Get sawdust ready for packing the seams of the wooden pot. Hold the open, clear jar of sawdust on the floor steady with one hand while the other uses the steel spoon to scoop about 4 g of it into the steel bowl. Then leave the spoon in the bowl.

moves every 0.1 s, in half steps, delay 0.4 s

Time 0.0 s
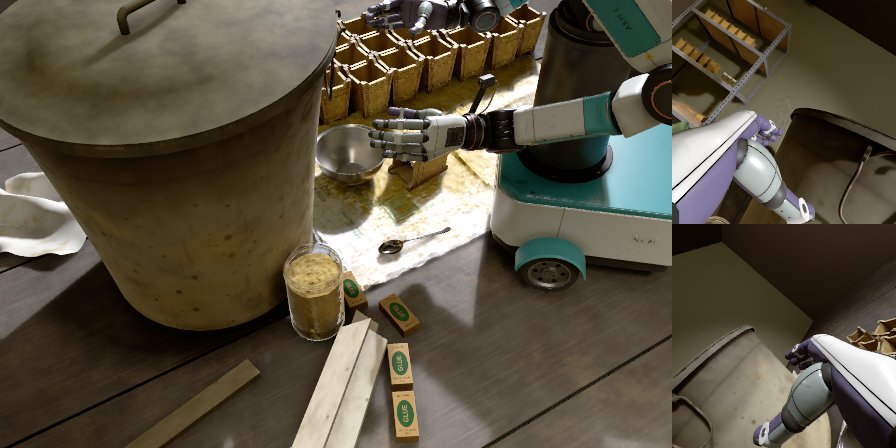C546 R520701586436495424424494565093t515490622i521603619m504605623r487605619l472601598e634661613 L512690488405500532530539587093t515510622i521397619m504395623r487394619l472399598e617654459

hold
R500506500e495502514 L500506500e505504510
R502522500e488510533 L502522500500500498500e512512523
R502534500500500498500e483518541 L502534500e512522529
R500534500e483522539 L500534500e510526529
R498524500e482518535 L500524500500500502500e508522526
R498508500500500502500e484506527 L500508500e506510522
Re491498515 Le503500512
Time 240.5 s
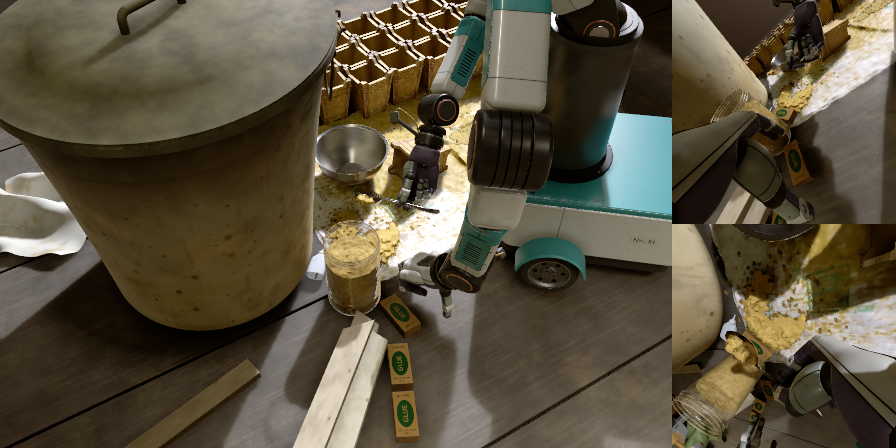C546 R523770518466509406495599511000t516541621i524554621m506555622r492529564l483531556e578688610 L531774459500600500561500421093t515510622i524397619m507395622r491469578l482468570e547648418

hold
hold
hold
hold
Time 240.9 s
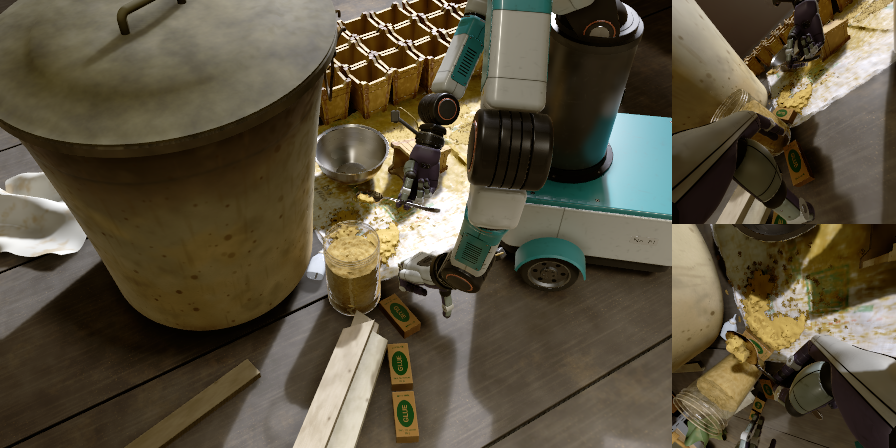C546 R523769518467508406494599511000t516541621i524554621m506555622r492529564l483531556e578688610 L531774460500600500561500421093t515510622i524397619m507395622r491469578l482468570e547648418

hold
hold
Rt501510496i499494498
hold
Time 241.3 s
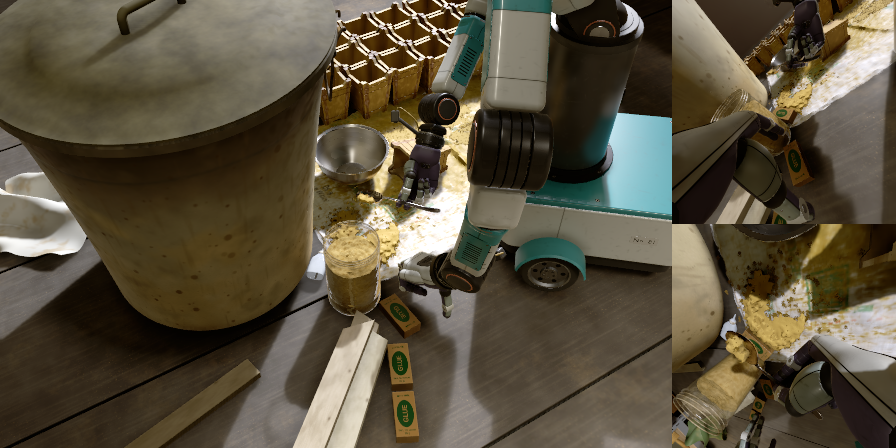C546 R523769518467508406494599511000t516541621i524554621m506555622r492529564l483531556e578688610 L531774460500600500561500421093t515510622i524397619m507395622r491469578l482468570e547648418

hold
hold
hold
hold
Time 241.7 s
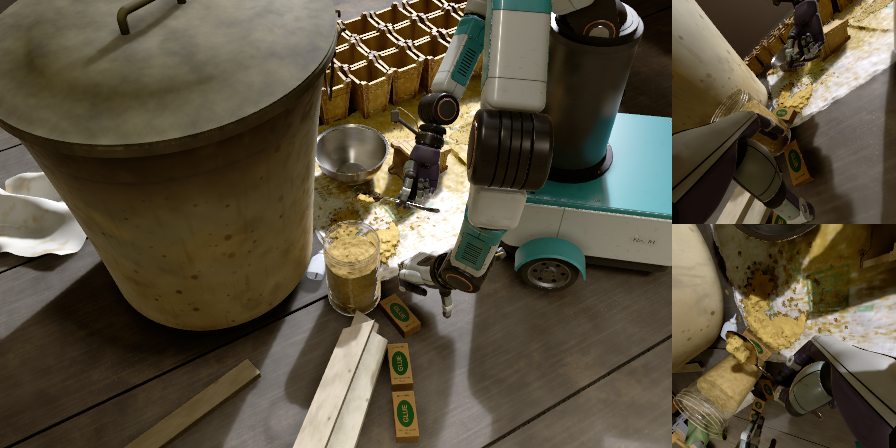C546 R523769518467508406494599511000t516541621i524554621m506555622r492529564l483531556e577688610 L531774459500600500561500421093t515510622i524397619m507395622r491469578l482468570e547648418

hold
hold
hold
hold
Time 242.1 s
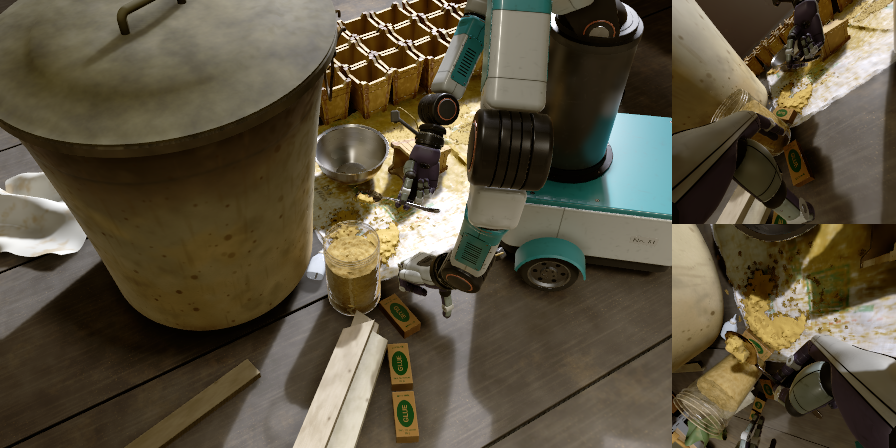C546 R523769518467508406494599511000t516541621i524554621m506555622r492529564l483531556e577688610 L531774459500600500561500421093t515510622i524397619m507395622r491469578l482468570e547648418

hold
hold
hold
R500498500 L500498500
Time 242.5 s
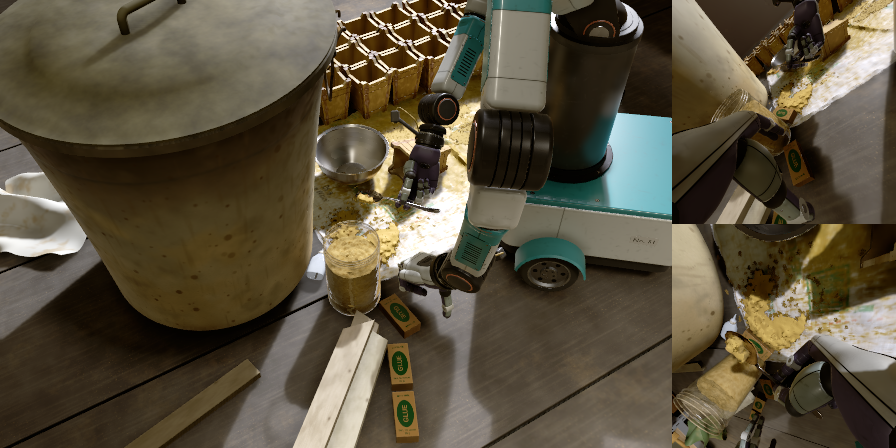C546 R523769518467508406494599511000t516541621i524554621m506555622r492529564l483531556e577688610 L531774459500600500561500421093t515510622i524397619m507395622r491469578l482468570e547648418

hold
R500500502 L500500500
L498500502
hold
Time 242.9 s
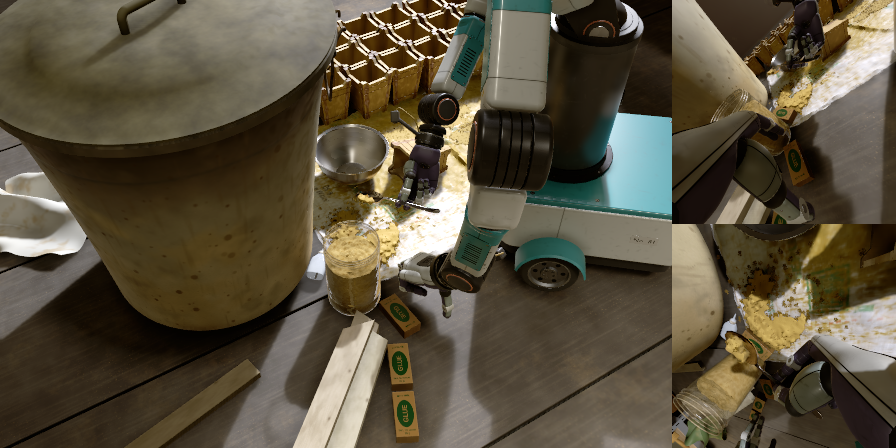C546 R523769518467508406494599511000t516541621i524554621m506555622r492529564l483531556e577688610 L531774459500600500561500421093t515510622i524397619m507395622r491469578l482468570e548648418

R500498500
hold
hold
L502498498
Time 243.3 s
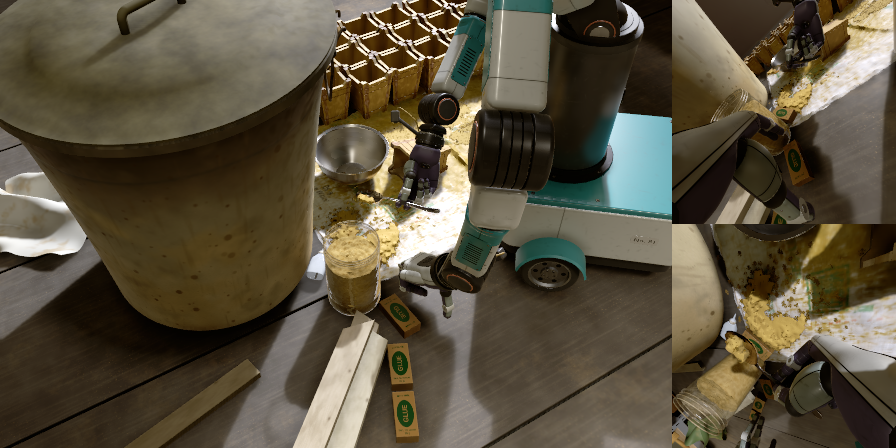C546 R523770518467508406494599511000t516541621i524554621m506555622r492529564l483531556e577688610 L531774459500600500561500421093t515510622i524397619m507395622r491469578l482468570e547649418

hold
hold
hold
hold
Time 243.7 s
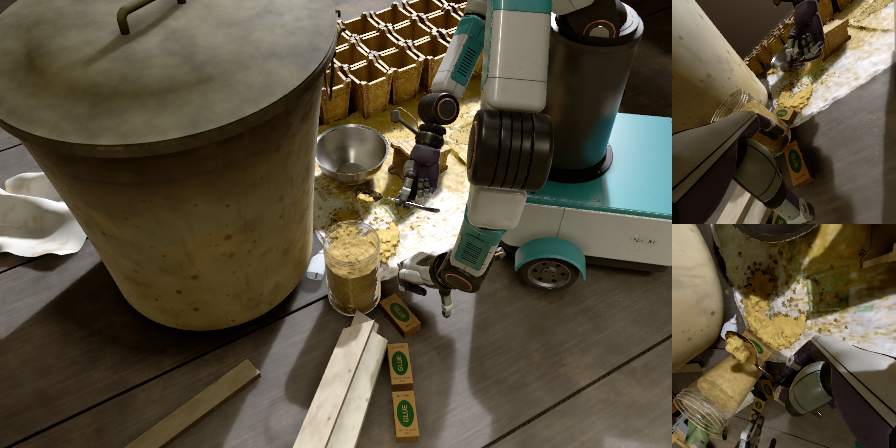C546 R523769518467508406494599511000t516541621i524554621m506555622r492529564l483531556e577688610 L531774460500600500561500421093t515510622i524397619m507395622r491469578l482468570e547649418

L500500500
hold
hold
hold
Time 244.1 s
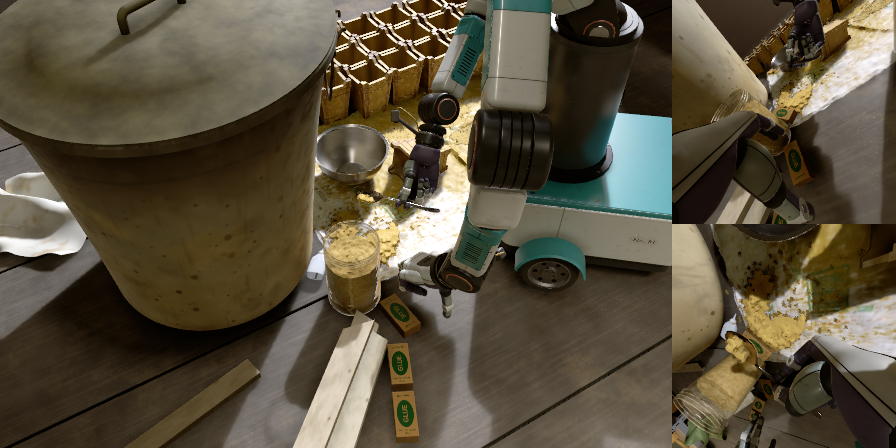C546 R523769518467508406494599511000t516541621i524554621m506555622r492529564l483531556e578688610 L531774459500600500561500421093t515510622i524397619m507395622r491469578l482468570e547648418

hold
hold
hold
hold
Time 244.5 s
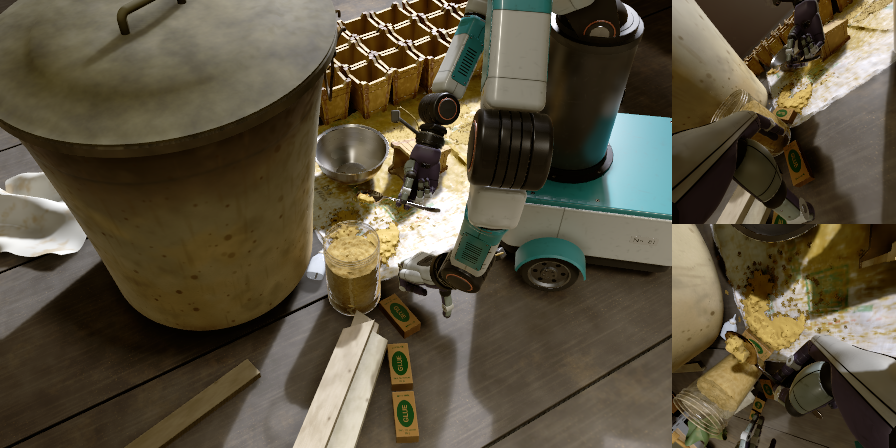C546 R523769518467508406494599511000t516541621i524554621m506555622r492529564l483531556e578688610 L531774460500600500561500421093t515510622i524397619m507395622r491469578l482468570e547648418

hold
hold
hold
hold
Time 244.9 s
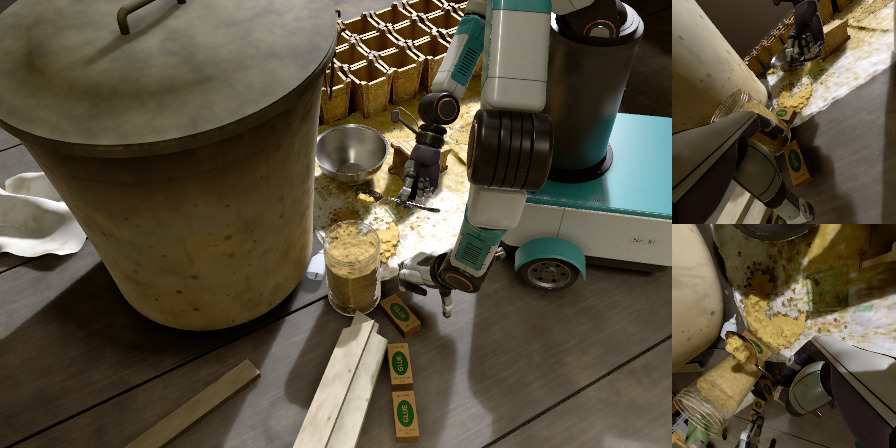C546 R523769518467508406494599511000t516541621i524554621m506555622r492529564l483531556e578688610 L531774460500600500561500421093t515510622i524397619m507395622r491469578l482468570e547648418

hold
Rt500509496i498493497
hold
hold
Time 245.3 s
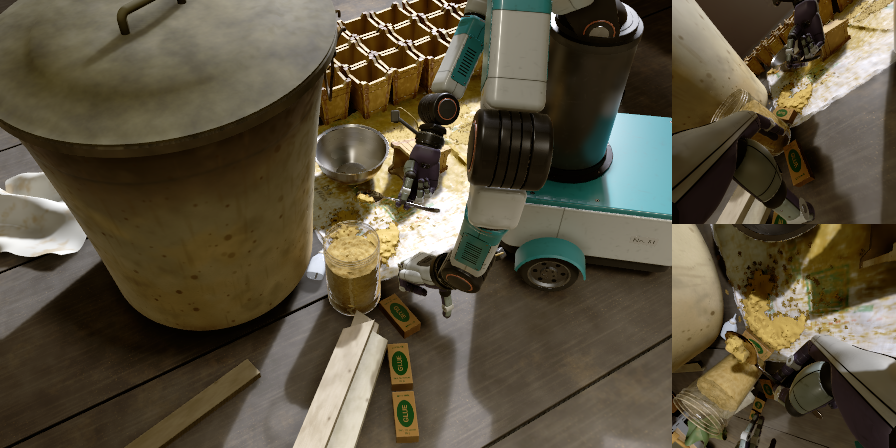C546 R523769518467508406494599511000t516541621i524554621m506555622r492529564l483531556e578688610 L531774459500600500561500421093t515510622i524397619m507395622r491469578l482468570e547648418

hold
hold
hold
hold
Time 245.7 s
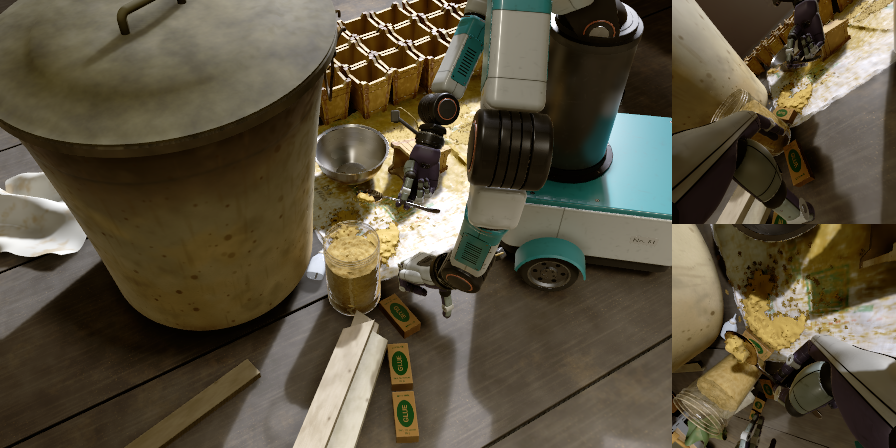C546 R523769518467508406494599511000t515541621i524554621m506555622r492529564l483531556e578688610 L531774459500600500561500421093t515510622i524397619m507395622r491469578l482468570e547648418

hold
L500498500
hold
hold
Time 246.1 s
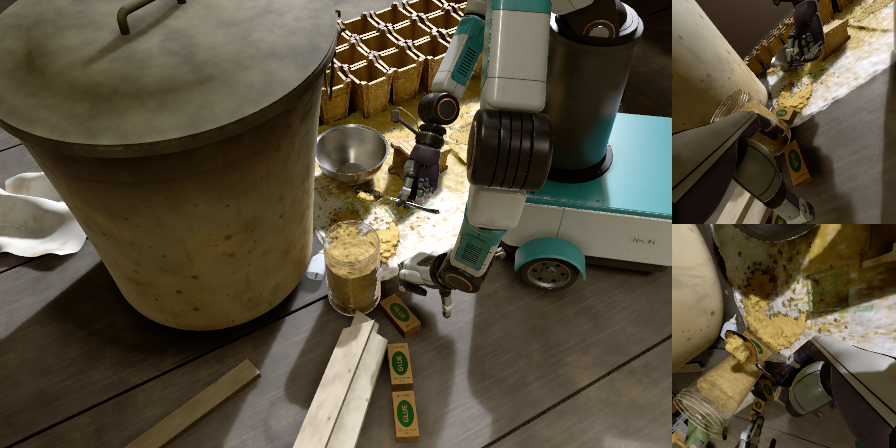C546 R523769518467508406494599511000t515541621i524554620m506555622r492529564l483531556e578688610 L531774460500600500561500421093t515510622i524397619m507395622r491469578l482468570e547648418

hold
hold
hold
hold
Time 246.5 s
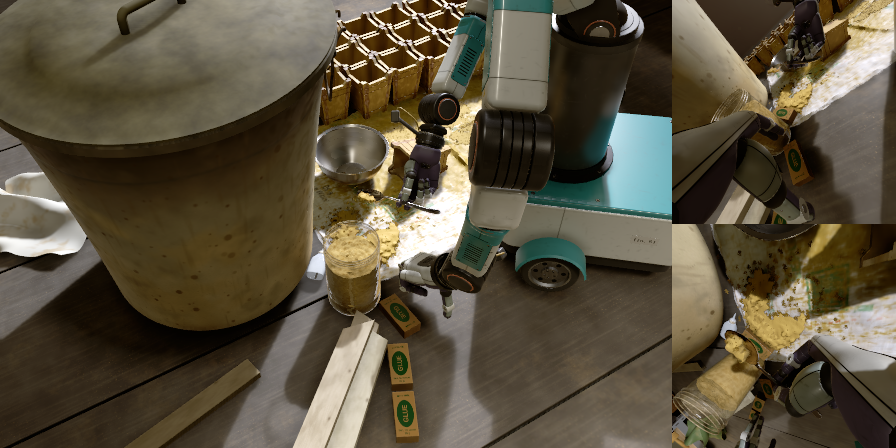C546 R523769518467508406494599511000t515541621i524554620m506555622r492529564l483531556e578688610 L531774459500600500561500421093t515510622i524397619m507395622r491469578l482468570e548648418

hold
L500500500
hold
hold
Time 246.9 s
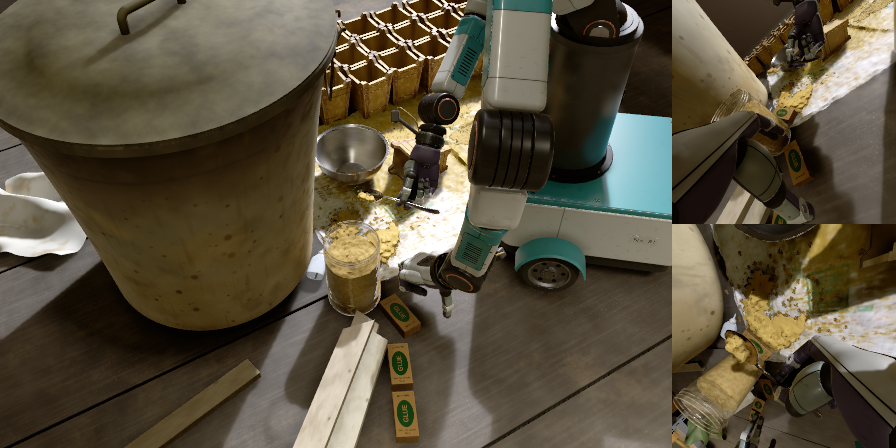C546 R523769518467508406494599511000t515541621i524554620m506555622r492529564l483531556e578688610 L531774459500600500561500421093t515510622i524397619m507395622r491469578l482468570e547648418

R499490488
R496476472502496500500
R497460454504492498500
R494448442504490496500
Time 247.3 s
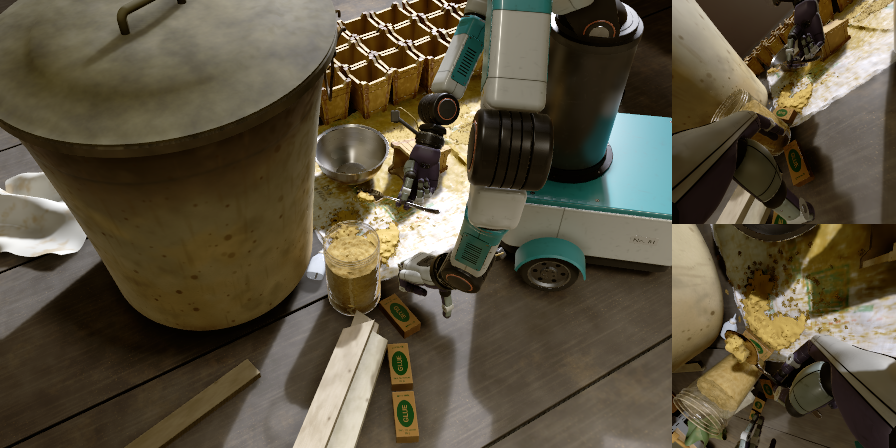C546 R523769518467508406494599511000t515541621i524554620m506555622r492529564l483531556e578688610 L531774459500600500561500421093t515510622i524397619m507395622r491469578l482468570e547648418

R493444432504490496500e507508461
R491444430502490494500
R491448430499492488500
R487454431497494482500
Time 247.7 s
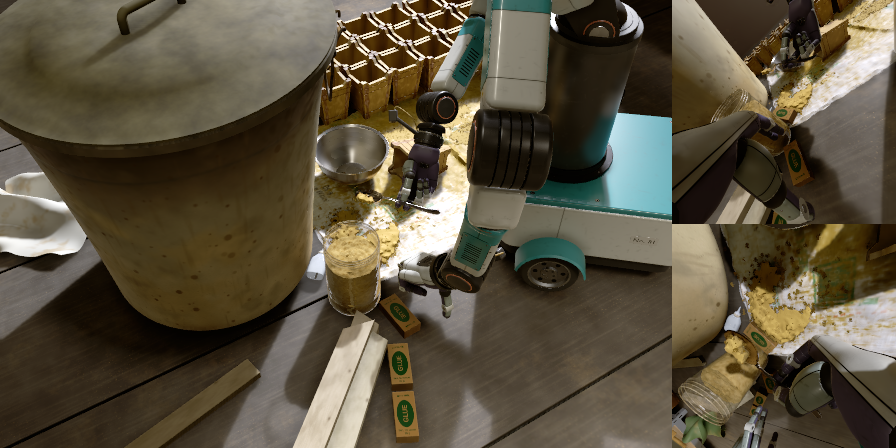C546 R523765513470510405495599512000t515541621i524554620m506555622r492529564l483531556e582689606 L531774460500600500561500421093t515510622i524397619m507395622r491469578l482468570e547648418

R485464431492496475500
R485472431490498469500
R485476435490500467500e452498449
R484478439490502467500t502510497e452494449
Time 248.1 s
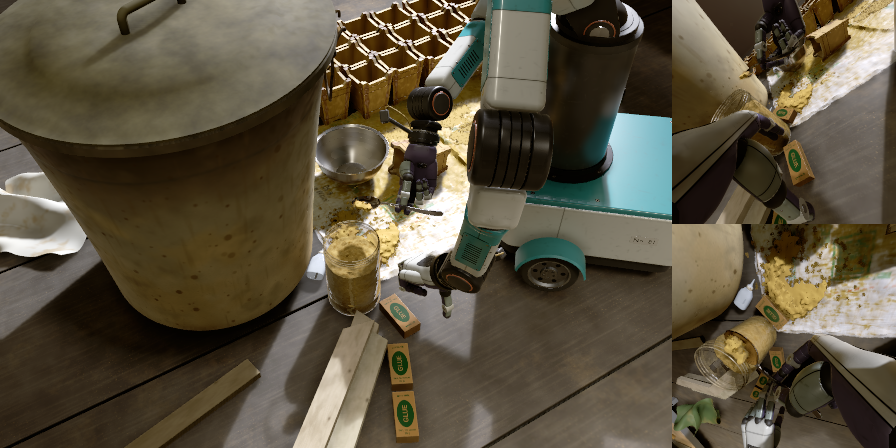C546 R521753498477513403500599513000t515541621i524554620m506555622r492529564l483531556e582691597 L531774459500600500561500421093t515510622i524397619m507395622r491469578l482468570e547648418

R483484457490504467500e455494465
R482488477488506469500e457494487
R484492495486508469500e460494503
R484492501486510469500e464492507
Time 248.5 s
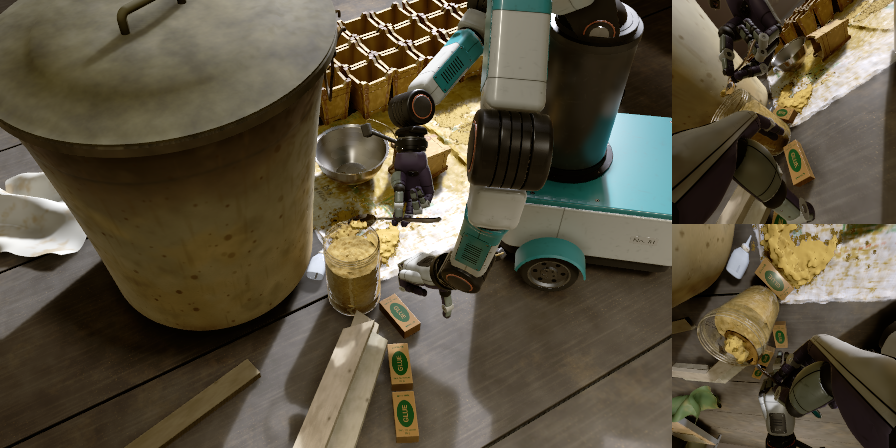C546 R518746482481511402522597506000t515541621i524554620m506555622r492529564l483531556e573691586 L531774459500600500561500421093t515510622i524397619m507395622r491469578l482468570e547648418

R484496503486510469500e468494506
R484496503486510469500e470494504
R484496503486510469500e474494502
R484494503486510469500e476494500
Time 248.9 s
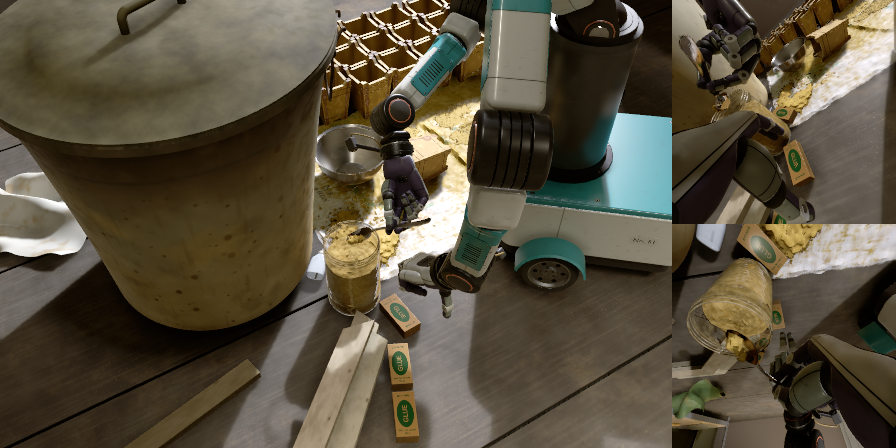C546 R514743476479506402545589496000t516541621i524554621m506555622r492529564l483531556e564689581 L531774459500600500561500421093t515510622i524397619m507395622r491469578l482468570e547648418

R486494503486508469500e478494498
R484494505486508471500e478492496
R484496505486510469500e481492493
R482496505486512469500e481494491
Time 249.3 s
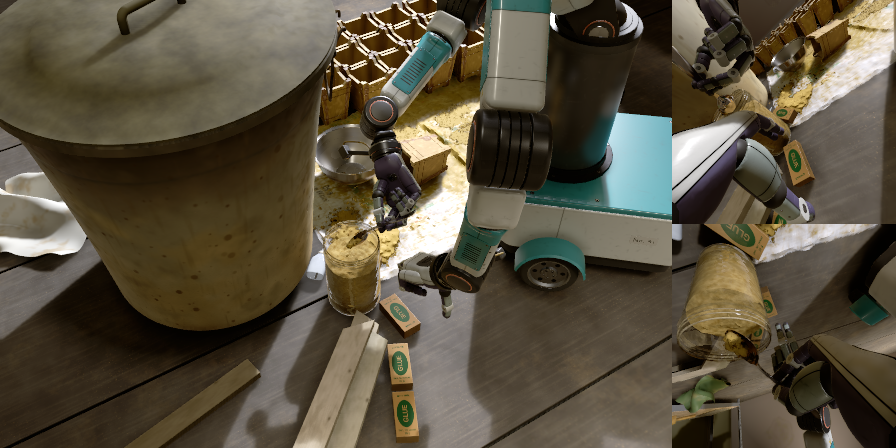C546 R510742477472502404564574482000t516541621i524554621m506555622r492529564l483531556e557688582 L531774459500600500561500421093t515510622i524397619m507395622r491469578l482468570e547648418

R482494503486510469500e481494491
R484494503486510469500e483494489
R486494503486510471500
R488496503488508475500
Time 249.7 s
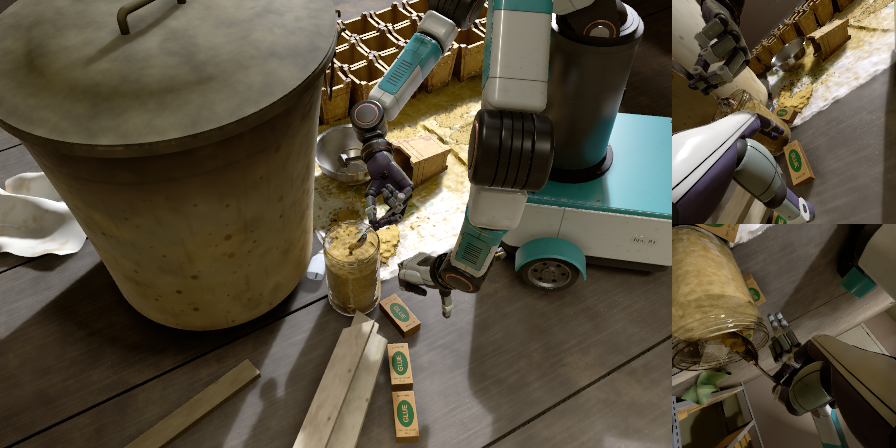C546 R507741478465499406578555470000t516541621i524554621m506555622r492529564l483531556e552686581 L531774459500600500561500421093t515510622i524397619m507395622r491469578l482468570e547648418

R492496499491506481500
R494496498493504488500
R500494502498500498500
R506488502503494508500
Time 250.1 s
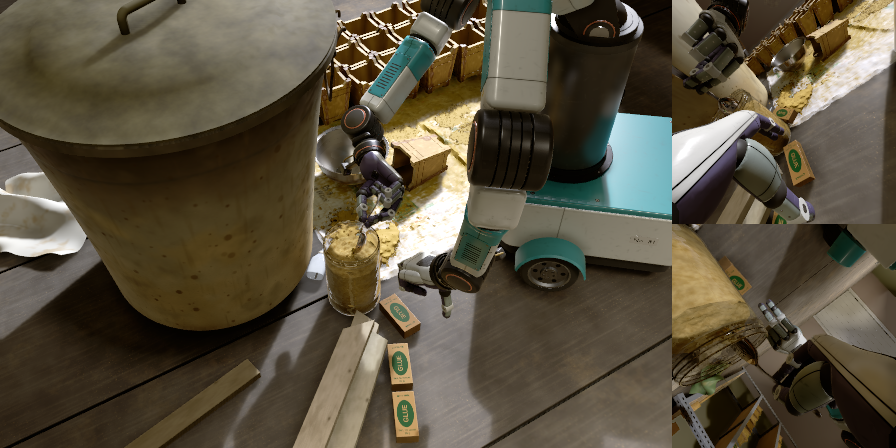C546 R503741479458498409585534460000t516541621i524554621m506555622r492529564l483531556e549685579 L531774459500600500561500421093t515510622i524397619m507395622r491469578l482468570e547648418

R512482503507488518500
R516476505508486526500
R520474505508484529500
R522472504508482529500
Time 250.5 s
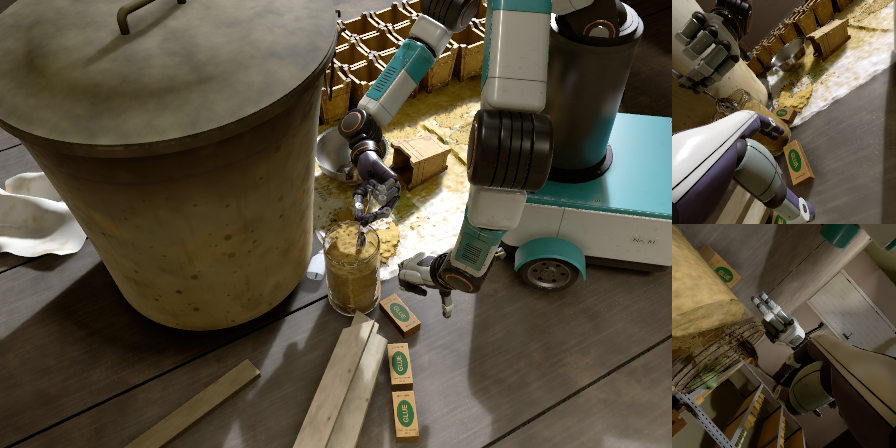C546 R501740479454498411587520455000t516541621i524554621m506555622r492529564l483531556e549685577 L531774459500600500561500421093t515510622i524397619m507395622r491469578l482468570e547648418

R521478513510480529500
R522488524514480529500t500510496
R525498538516482527500
R528504548518484525500
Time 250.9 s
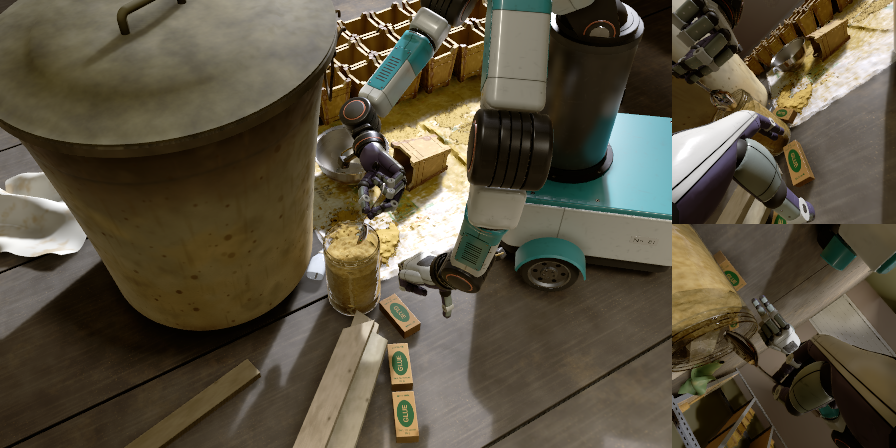C546 R505735480464496407586538466000t516541621i524554621m506555622r492529564l483531556e549686584 L531774459500600500561500421093t515510622i524397619m507395622r491469578l482468570e547648418

R530510554520484525500
R530512556520484525500
R534522554518484527500
R540534549518486529500e503490546
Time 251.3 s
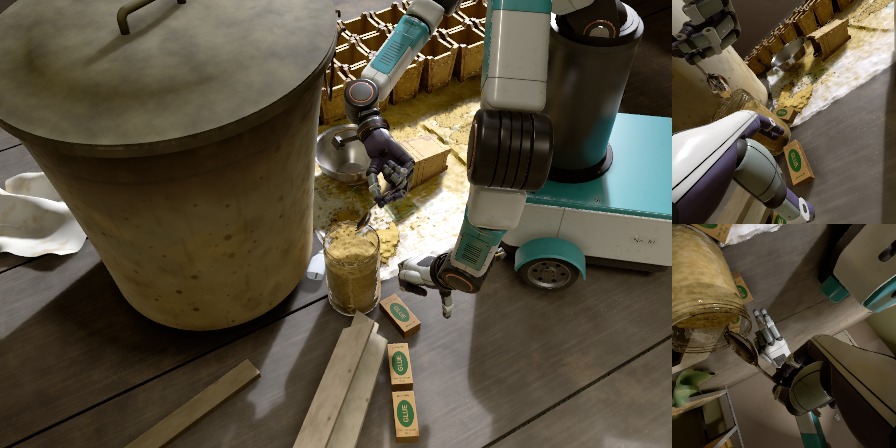C546 R511732485479500402579559483000t515541621i524554621m506555623r492529564l483531556e547684595 L531774459500600500561500421093t515510622i524397619m507395622r491469578l482468570e547648418

R549552541516488527500
R552568530514492525500
R556578522510496525500
R556580520508498524500
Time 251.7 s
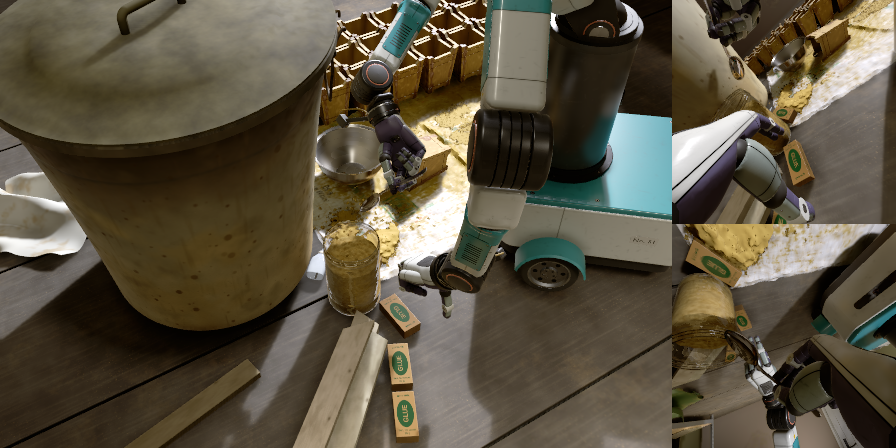C546 R518736497489511401566575501000t515541621i524554621m506555623r492529564l483531556e547682608 L531774459500600500561500421093t515510622i524397619m507395622r491469578l482468570e547648418

R553584518510498521500e539514491
R547586513509498519500e530514478
R541590507509498513500e525516462
R534592504511498509500e518516449
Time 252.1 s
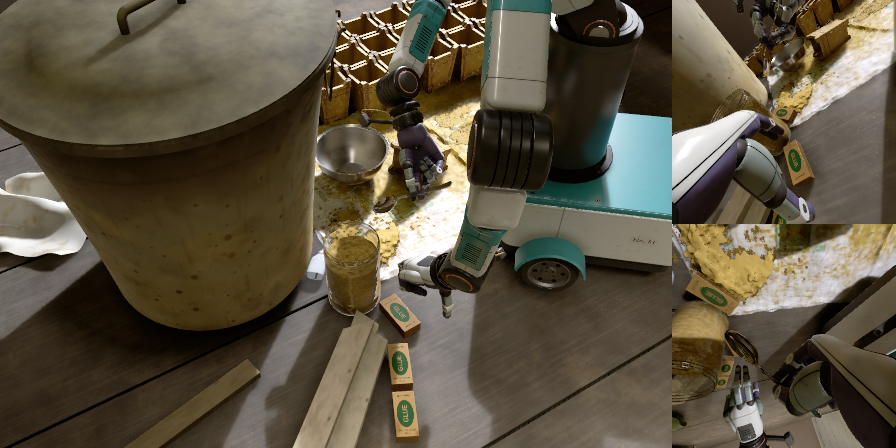C546 R528748503493519402552585513000t515541621i524554621m506555622r492529564l483531556e553683612 L531774459500600500561500421093t515510622i524397619m507395622r491469578l482468570e547648418

R526588500511496507500e510514441
R518582501508498505500e506512435
R502568502
R488552505502500502500
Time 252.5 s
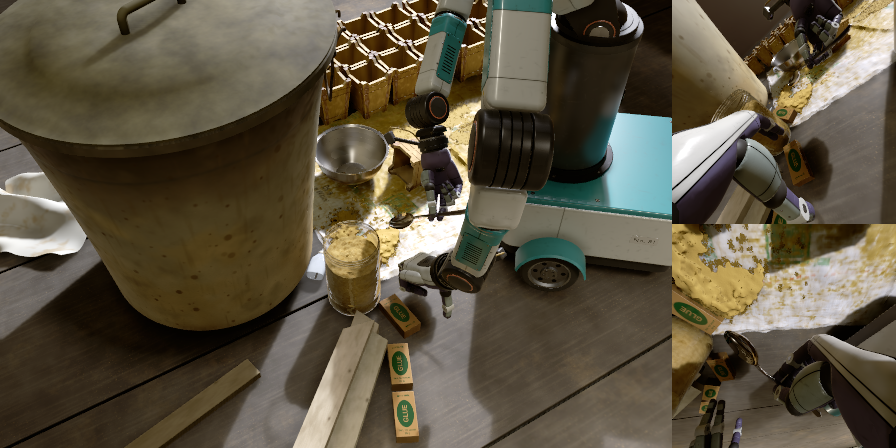C546 R540770507491525403537591520000t515541621i524554621m506555622r492529564l483531556e561686607 L531774459500600500561500421093t515510622i524397619m507395622r491469578l482468570e548648418

R472532506t502510496
R459512509
R449500510
R449500512
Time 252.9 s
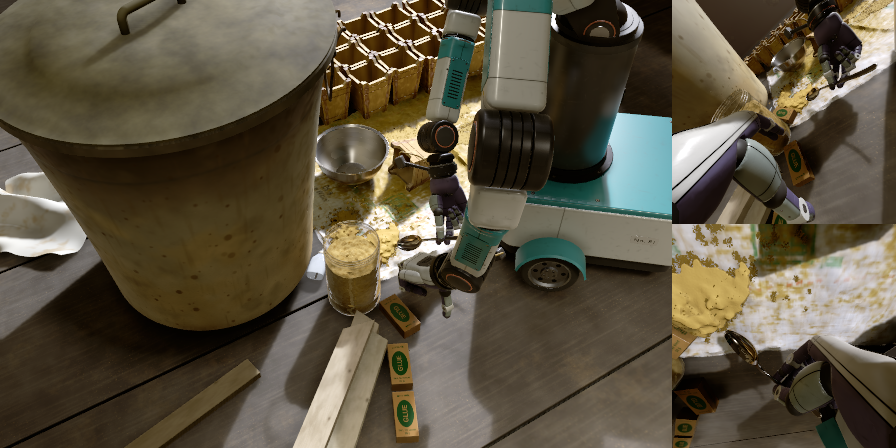C546 R544788507492529405533591525000t515541621i524554621m506555622r492529564l483531556e562689594 L531774459500600500561500421093t515510622i524397619m507395622r491469578l482468570e547648418

R454500507500500504500
R464500507501500510500
R478500506501502518500
R488500503502502528500
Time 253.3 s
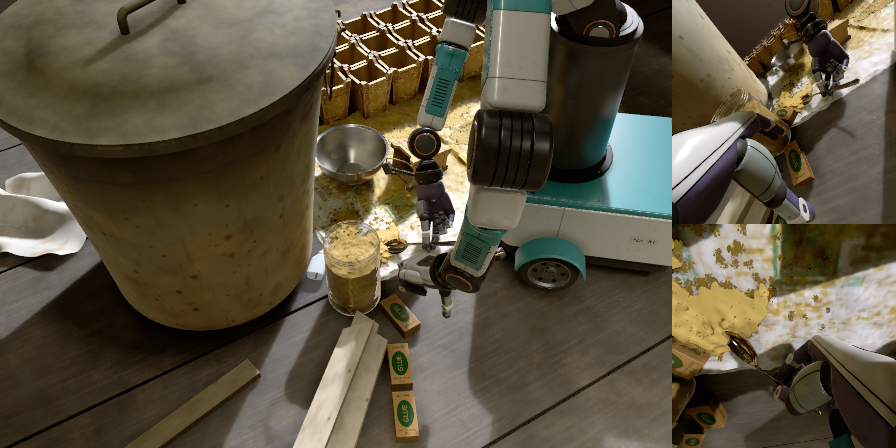C546 R537792509492529405533591525000t516541621i524554620m506555623r492529564l483531556e559689587 L531774459500600500561500421093t515510622i524397619m507395622r491469578l482468570e547648418

R498498500498502534500
R502492498492504535500
R502488498488504535500
R502486502488502533500
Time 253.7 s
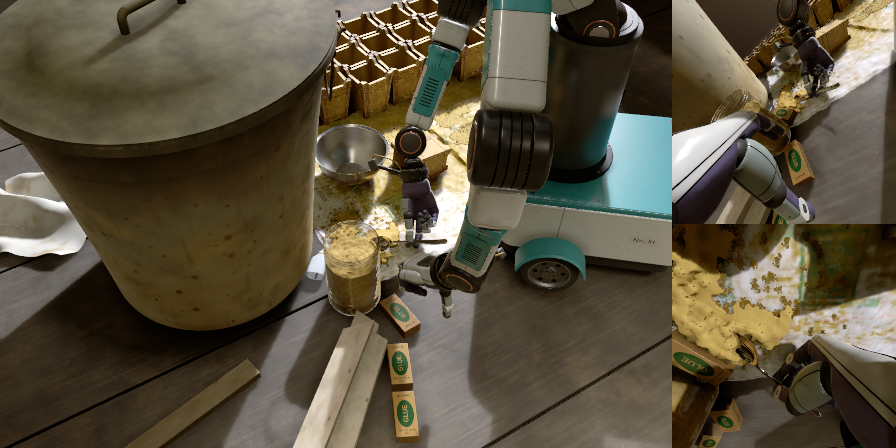C546 R527792511489529405526593526000t516541621i524554621m506555623r492529564l483531556e557688585 L531774459500600500561500421093t515510622i524397619m507395622r491469578l482468570e547648418

R503466512492502525500
R503438520493502515500e511496597
R507432520492500507500e478488610
R513442511492498501500e493488575
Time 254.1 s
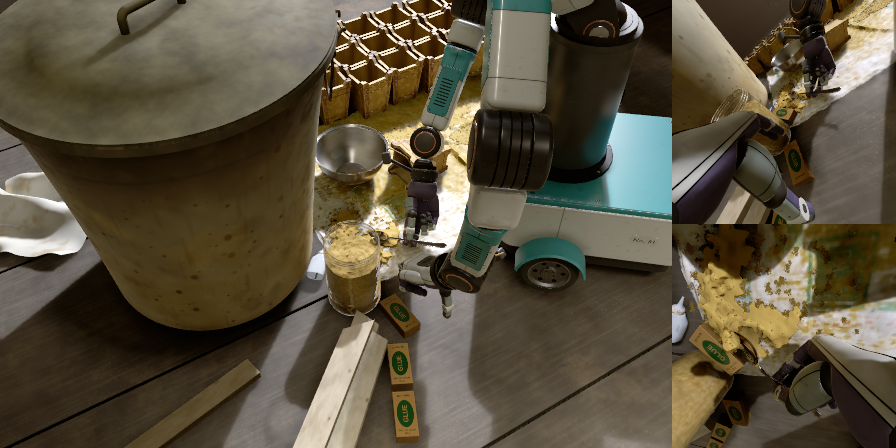C546 R527791510481521404502598521000t516541621i524554621m506555623r492529564l483531556e567690587 L531774459500600500561500421093t515510622i524397619m507395622r491469578l482468570e547648418

R511448507492498501500e535494544
R505454512
R501462512
R501472508498500500500t501511495i498493498
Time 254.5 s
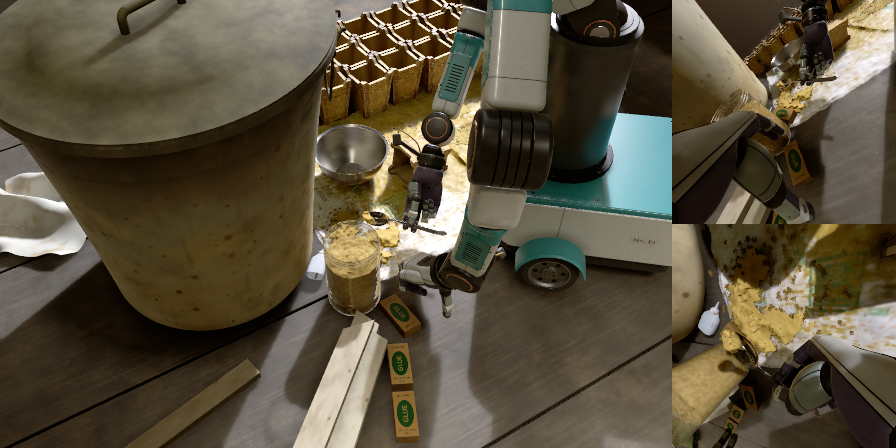C546 R527780514477513403490598516000t516541621i524554621m506555623r492529564l483531556e570689601 L531774459500600500561500421093t515510622i524397619m507395622r491469578l482468570e547648418

R502486504
hold
R502498498498500502500
hold
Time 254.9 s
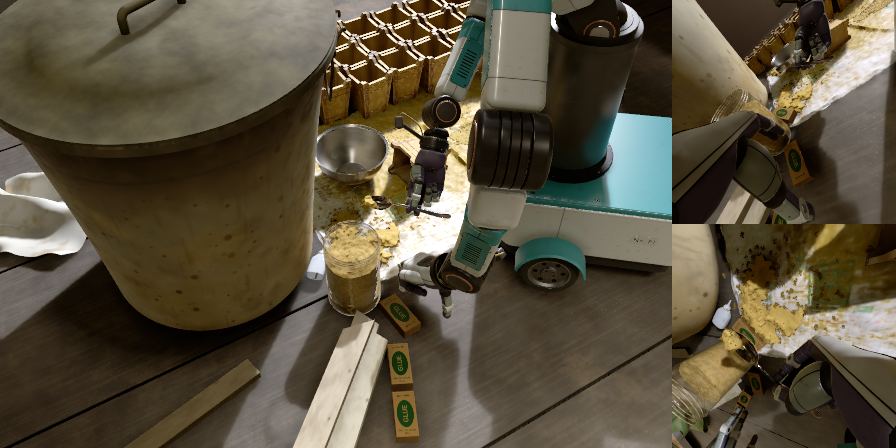C546 R529771516478510403489599512000t516541621i524554621m506555623r492529564l483531556e579688608 L531774459500600500561500421093t515510622i524397619m507395622r491469578l482468570e547648418

hold
hold
hold
hold
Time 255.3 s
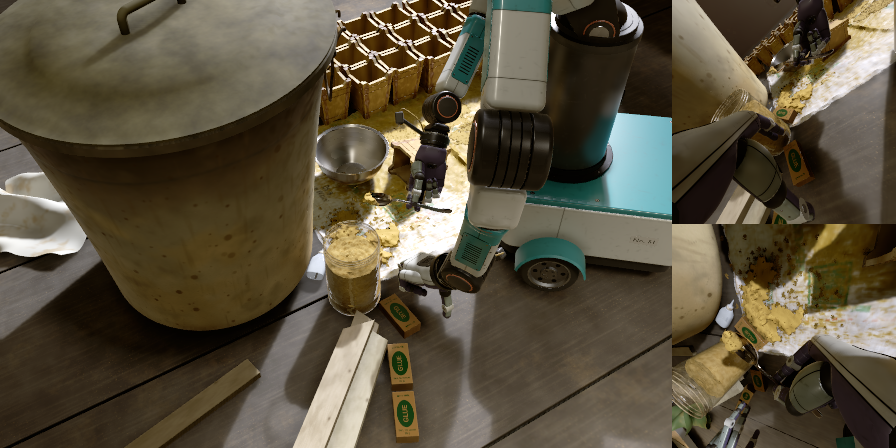C546 R529769516478509403489599511000t516541621i524554621m506555623r492529564l483531556e580688610 L531774459500600500561500421093t515510622i524397619m507395622r491469578l482468570e547648418

hold
hold
R495486484500500498500
R488470467502500496500
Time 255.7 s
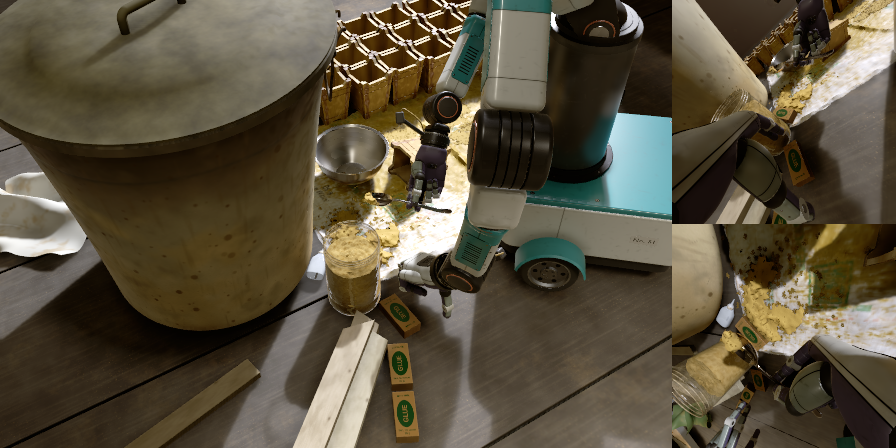C546 R529769516478508403489599511000t516541621i524554621m506555623r492529564l483531556e580688610 L531774459500600500561500421093t515510622i524397619m507395622r491469578l482468570e547648418

R484456451502500494500
R478448443504500494500
R475444438503500492500
R475446436501502488500
